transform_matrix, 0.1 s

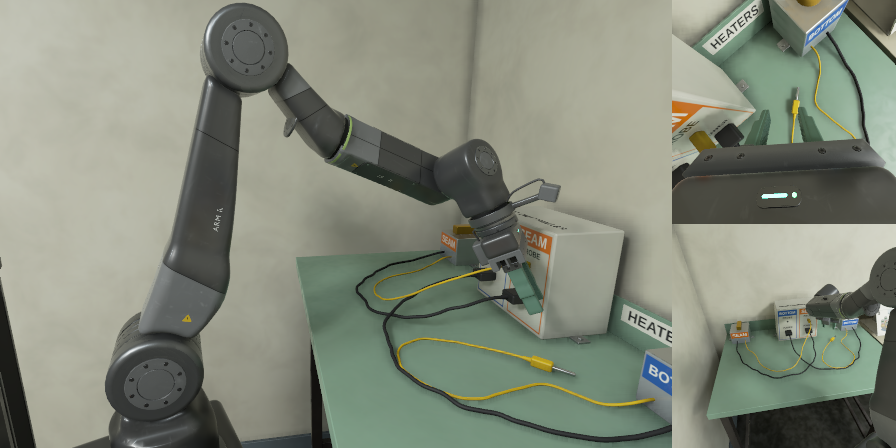R 569 -231 99, 27 -42 -87, -85 -53 0, 40. Camera 17 -554 355, 50 83 -24, 85 -52 0
matrix: 0.458 -0.848 0.267 0.569 -0.736 -0.530 -0.420 -0.231 0.498 -0.004 -0.867 0.099; gripper: 0.040

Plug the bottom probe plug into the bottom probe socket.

matrix: 0.357 -0.910 0.213 0.562 -0.786 -0.415 -0.458 -0.244 0.505 -0.004 -0.863 0.083
